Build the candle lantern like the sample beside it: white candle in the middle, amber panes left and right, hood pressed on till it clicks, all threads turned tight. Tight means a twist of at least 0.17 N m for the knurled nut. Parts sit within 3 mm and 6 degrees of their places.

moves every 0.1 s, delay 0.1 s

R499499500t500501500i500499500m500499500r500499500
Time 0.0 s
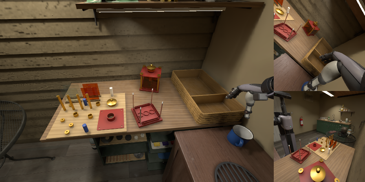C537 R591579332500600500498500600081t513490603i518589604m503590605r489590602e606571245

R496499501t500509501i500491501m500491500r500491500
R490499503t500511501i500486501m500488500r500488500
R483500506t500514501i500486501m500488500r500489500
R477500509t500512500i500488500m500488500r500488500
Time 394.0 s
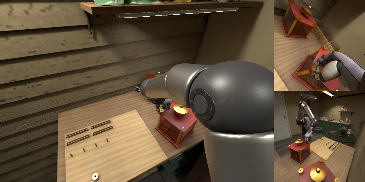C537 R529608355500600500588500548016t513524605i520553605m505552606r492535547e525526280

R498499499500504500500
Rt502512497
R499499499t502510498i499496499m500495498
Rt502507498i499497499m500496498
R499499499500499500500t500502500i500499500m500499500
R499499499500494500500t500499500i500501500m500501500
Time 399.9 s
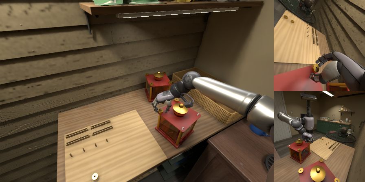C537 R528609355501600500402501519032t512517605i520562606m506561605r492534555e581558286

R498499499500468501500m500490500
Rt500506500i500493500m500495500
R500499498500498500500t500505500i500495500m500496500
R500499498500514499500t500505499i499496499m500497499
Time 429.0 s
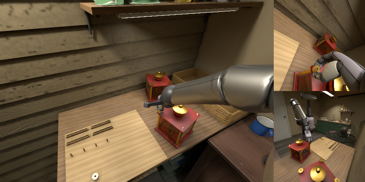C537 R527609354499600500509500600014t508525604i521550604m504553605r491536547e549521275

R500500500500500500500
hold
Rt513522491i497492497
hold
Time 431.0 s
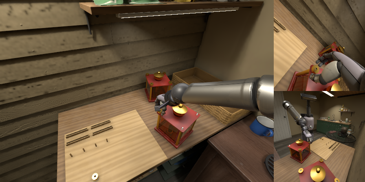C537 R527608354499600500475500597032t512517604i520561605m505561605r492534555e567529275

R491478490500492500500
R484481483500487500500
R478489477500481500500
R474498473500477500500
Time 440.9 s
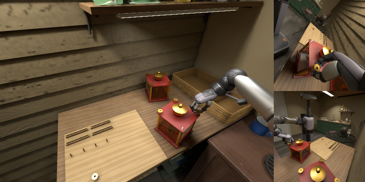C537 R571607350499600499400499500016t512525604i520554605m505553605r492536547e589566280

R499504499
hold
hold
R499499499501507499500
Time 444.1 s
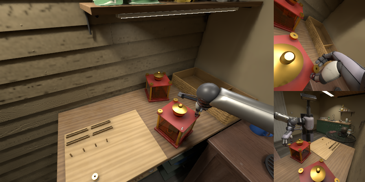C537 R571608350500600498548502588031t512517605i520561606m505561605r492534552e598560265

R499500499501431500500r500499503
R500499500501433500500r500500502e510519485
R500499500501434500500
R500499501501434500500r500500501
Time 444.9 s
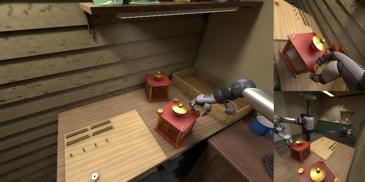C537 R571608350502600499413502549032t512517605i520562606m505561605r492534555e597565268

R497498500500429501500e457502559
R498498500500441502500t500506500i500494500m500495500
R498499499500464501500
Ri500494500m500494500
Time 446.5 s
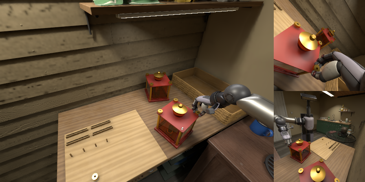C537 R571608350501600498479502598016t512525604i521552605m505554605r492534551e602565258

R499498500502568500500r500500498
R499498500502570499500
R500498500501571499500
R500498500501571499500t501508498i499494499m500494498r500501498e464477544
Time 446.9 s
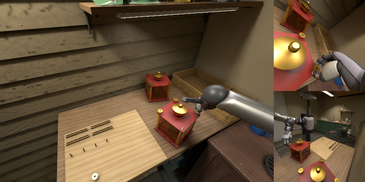C537 R571608350500600498555502584016t512525604i520553605m505554605r492534549e598559264

R500498500501571499500i499495499
R499498499501566499500
R498498499501546499500t501511497r500501499
Rt501512496i499495498m499494497
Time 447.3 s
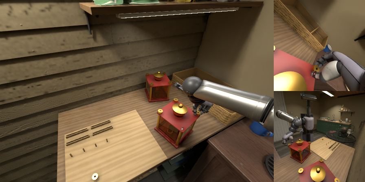C537 R571608350499600499599501514017t512524605i520552606m506554606r492535547e583552281

Rt501511497r500501500
R499498498t502509498i499496499m500494498
hold
R499498498500500500500
R499498499
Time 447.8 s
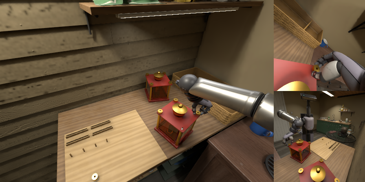C537 R571608350500600499600501507017t512524604i520553606m506554606r492536547e582552282

Rt501506499i500496499m500496499
Rt500502500i500499500m500499500
R499498499500494500500t500499500i500501500m500501500
R499499499500474500500t500498500i499503500m500502500e518504484
R499499499500453500500t500497500i499504500m500503500
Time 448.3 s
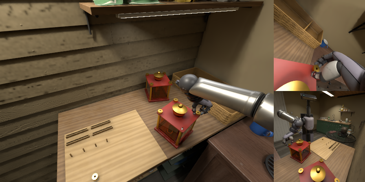C537 R571608350499600499599501511019t512523605i520554606m506555606r492536547e582552282

R499499498500437500500t500496500i500505500m500504500
R499498498500431500500t500495499i500507499m500505499r500499504e540520455
R499499498500430500500i500505499
R499499499500430500500t501498500r500499505
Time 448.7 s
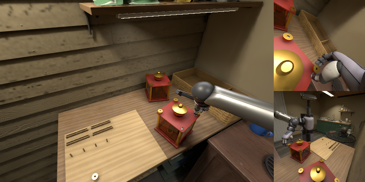C537 R571608350500600498561501579030t512518604i520561605m506561605r492535550e596557267

R499499499500431500500r500499504
R499499499501431500500r500499504
R499499500501433501500i500499500
R499499500501434501500
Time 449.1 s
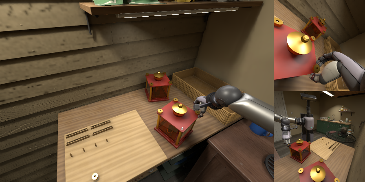C537 R571608350500600498496502600032t512517605i520562605m506561605r492534554e601563259

R499499501501434500500
R499499500501433500500e490503525
R499498500501432501500
R498499500500430502500
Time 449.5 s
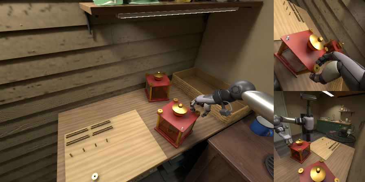C537 R571608350502600499429502570032t512517605i520561605m506561605r492534555e600565262

R497498500500429502500
R497498500501429502500t500502500i500499500m499498500
R497498500501445502500t500506500i500496500m499495500
hold
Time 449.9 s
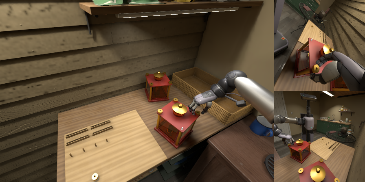C537 R571608350500600500401500489028t512519605i520560605m505560605r492534555e587565283

Rt500505500i500496500m500495500
R500499498500499499500t500500499i500496500m500495500
R500499498500517499500t500499500i500496500m500495500
R499499499500539499500t500499500i500496500m500495500e532501464
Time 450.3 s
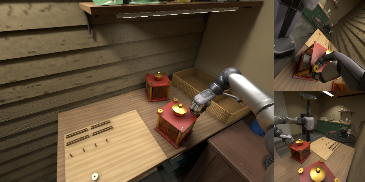C537 R571608350500600500402500480021t512521604i520555605m505554605r492534555e584565285

R500499499501558499500i500496500m501500500
R500498498501567499500t500502499i500501500m500499499
R500498499501570500500t501507498i500498499m500496498r500500499
R499499500501570500500t501512497i499495498m499493497r500500497
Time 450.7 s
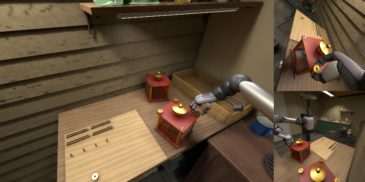C537 R571608350502600499409502541020t512522604i520554605m505554606r492534555e595565272

R499499500502568501500t501512497i499494498m500492497
R499499500502566500500m500492497e510500476
R499498500502565500500r500500498
R499498500502566500500m499491497r500500498
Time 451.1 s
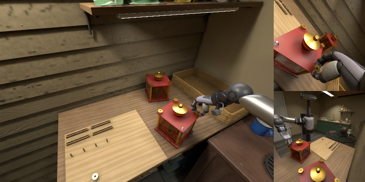C537 R571608350501600498464502593016t513525604i520553605m506554606r492534552e602565259

R499498500502568500500t501509498r500500498
R500498500502569500500r500500498e483479525
R500498500501570499500
R500498500501571499500r500501498
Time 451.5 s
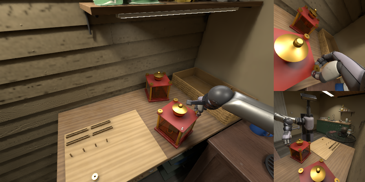C537 R571608350499600498549502587016t513524604i520553605m505553606r492534549e597558264

R500498499501571499500t500508498i499496499m500493497e462478545
R499498499501571499500t499506499i500498500m500494498
R499499499501562499500t500504499i500499500m500497499
R498499498501541499500t500501500i500499500m500499500
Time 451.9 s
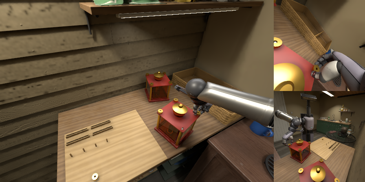C537 R571608350499600499597501525017t513523604i520553605m505553606r492535548e585551279

R499499498500511499500t501499500i500501500m500501500r500499501
R499499498500476500500t501498500i500503500m500502500e516504486
R499498499500450500500t501496500i500504500m500503500
R499498499500435500500t500495500i500506500m500507499r500500501
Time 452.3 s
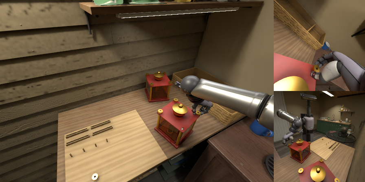C537 R571608350499600499594501534022t514521604i520555605m505556606r492534549e587552277

R499498499501430500500m500506499r500500503e540521455
R498499499500429500500t499498500m500504499r500500504
R498499499500430500500i500502500m500501500r500500505
R499499499500431500500
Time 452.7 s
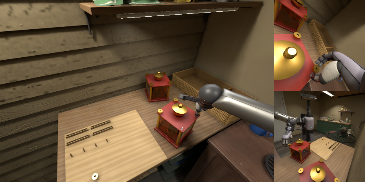C537 R571608350500600498549502587031t513518604i520560605m505562605r492534552e596557266

R499499499501432500500
R500499500501433501500r500500501
R500499500501434501500e501511504
R500499500501434500500
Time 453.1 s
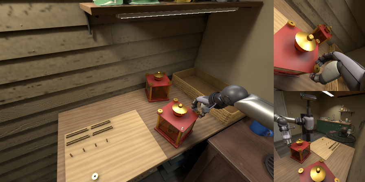C537 R571608350500600498465502594031t513517604i520561605m505561605r492534555e602564259

R499499500501433500500
R498499500501431501500
R497498500501430502500
R497498500501429502500e464503555
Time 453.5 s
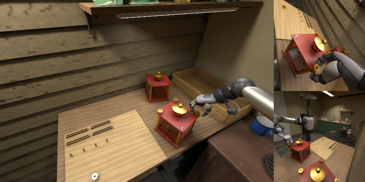C537 R571608350502600499414502551031t513517604i520561605m505561605r492534555e599564266

R497498500501431502500t500503500i500497500m500496500
R497499499500450501500t500505500i500495500m500495500
R498499499m500495500
Rt500504500i500495500m500495500
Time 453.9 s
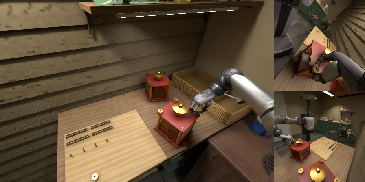C537 R571608350500600500402500483025t513520604i520557605m505558605r492534555e587565283

Rt500499500i500495500m500495500
Ri500495500m500495500
Ri500495500m500499500
Rt500503500i499499500m500498499
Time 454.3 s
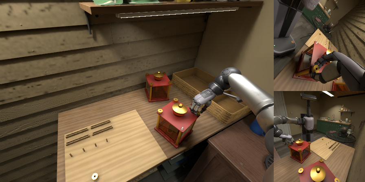C537 R571608350500600500402500479020t513520604i520553605m505553606r492534555e584565285

Rt500508498i499498499m500497498r500500499
Rt501511498i499497498m500495498r500500497
Rt501509498i499496498
R499499499500511500500i499495498m500494498
R499499499501532500500t500508498i499494499r500500498
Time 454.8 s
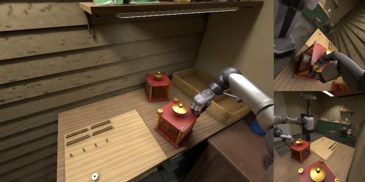C537 R571608350501600500402501481017t513523604i520552605m506553605r492534552e585565285

R499499499501553499500t500509498r500500498
R499499499501565499500m499494498r500500498
R499499500501569500500t501511497i499494498m499493497r500500498e534501448
R499499500501569501500m499492497r500500498
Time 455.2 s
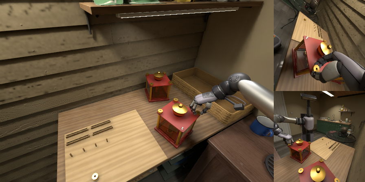C537 R571608350502600500407502536017t512523604i520552605m505553605r492534550e594564273

R500499500501568501500i499494498r500501498
R500499500502567501500t501511497
R499499500502566500500r500501499e506498484
R499499500502566500500
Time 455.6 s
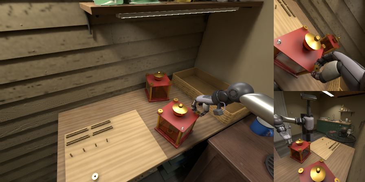C537 R571608350501600499459502591016t512523604i520552605m505553605r492535548e601564260

R500499500501567500500
R500499500501569499500r500501499
R500499500501571499500
R500499500501571498500e469473539
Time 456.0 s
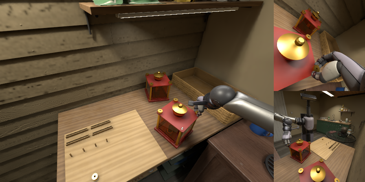C537 R570608350499600498534502594016t512524604i520552605m505553605r492535547e600560261

R500499499501571498500
R500499499501571498500
R500499499501567499500t501508498i499496499m500494498
R499498498501548499500t500503499i500499499m500498499
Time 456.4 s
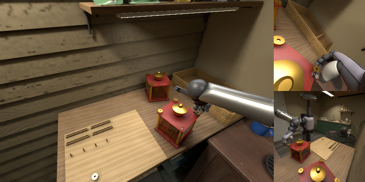C537 R571608350499600499592501539016t512523604i520551605m505552605r492536547e589551274

R498498498500522499500t500499500i500501500m500501500e488500512
R498499498500486500500t500498500i500502500m500502500
R499499498500457500500t500497500i500503500m500503500
R499498499500438500500t500496500i500504500m500504500e539512461
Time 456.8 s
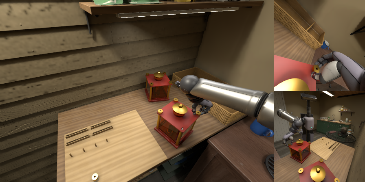C537 R571608350499600499598501520020t512521604i520554605m505555606r492536547e582550280

R499499499500431500500t500495500i500507500m500507500r500499504
R498499499500429500500t501498500m500505499
R498499499500429500500r500499505
R498499499501431500500m500501500r500499505
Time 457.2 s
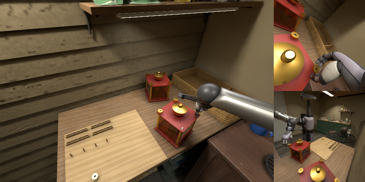C537 R571608350500600498555502584031t512517604i520560605m505561605r492535550e595555267

R499499499501433500500
R500499500501436500500
R500498500501437500500r500500501
R500499500501437500500e498509511
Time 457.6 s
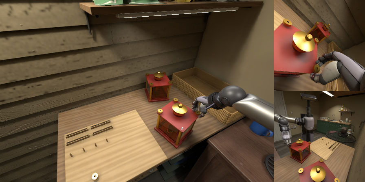C537 R571608350501600499472501596031t513518604i520561605m505562605r492534555e601563258

R499499500500435500500
R499499500500433501500
R498498500500430501500
R497498500501429502500
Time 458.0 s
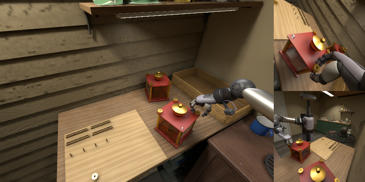C537 R571608350502600499420502559031t513518604i520561605m505562605r492534555e599564264

R497499500501428502500
R497499500501439502500t500504500i500495500m500495500
R498499500500462501500
Rm500495500
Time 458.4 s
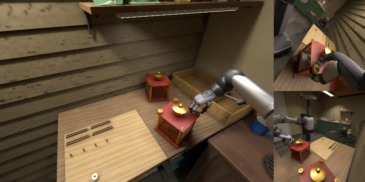C537 R571608350500600500402500482025t513520604i520558605m505558605r492534555e585564284

R500498498500496500500t500503500i500495500m500495500
R500498498500510500500t500503500i500495500m500495500e510503490
R499499499501532499500t500503500i500495500m500495500
R499499499500553499500t500499500i500499500m500499500
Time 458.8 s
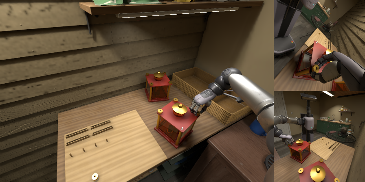C537 R571608350501600500400501490019t513522604i520553606m505554606r492534555e587565282

R500499499501566499500t500504499i499498499m500498499
R500499499501570500500t501509498i499496499m500495498r500500498
R499499499501570500500t501512497i499494498m500493497
R499499500501568501500i499493498m500492497r500500497e519502461
